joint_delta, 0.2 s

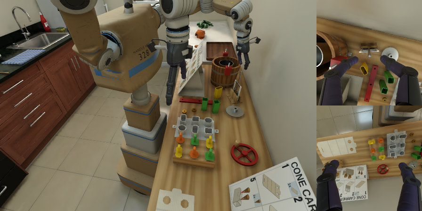R joints 155 31 -132 106 -77 50 60, 342 -300 453, 0 0 -100, 0 100 0, 126, tips 0 -74 146, 0 74 147. L joints 106 19 -115 60 -73 9 -112, 556 299 264, 23 11 -97, 44 -90 0, 47, tips 0 32 146, 0 -32 147. Torso joints 583. Base. Camera 480 -727 760, -34 68 -65, 92 39 -6

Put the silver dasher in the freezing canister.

Ri500500500 L481500498499514488508486t500490500i500505500
